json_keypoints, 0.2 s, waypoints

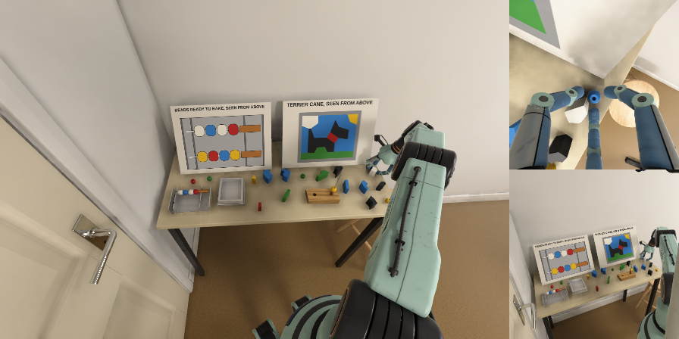R 359 -623 784, 26 0 -97, -46 -88 -13, 36, tips 0 -26 147, 22 13 147, -22 12 146. Base. Camera 42 173 1519, 58 -31 -75, -47 -88 0
{"arm": {"points": [328.1, -623.3, 899.9, 372.1, -598.4, 787.6, 346.5, -647.1, 780.5], "thumb": [0.0, -26.3, 146.8], "index": [22.3, 12.7, 146.6], "middle": [-22.1, 12.5, 146.2]}, "base": [0.0, 0.0, 0.000]}

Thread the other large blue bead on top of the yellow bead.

{"arm": {"points": [328.0, -623.2, 894.9, 372.2, -598.4, 782.6, 346.4, -647.4, 775.5], "thumb": [0.0, -26.6, 146.7], "index": [21.8, 12.4, 146.8], "middle": [-22.8, 13.2, 146.3]}, "base": [-0.6, -0.3, 0.000]}
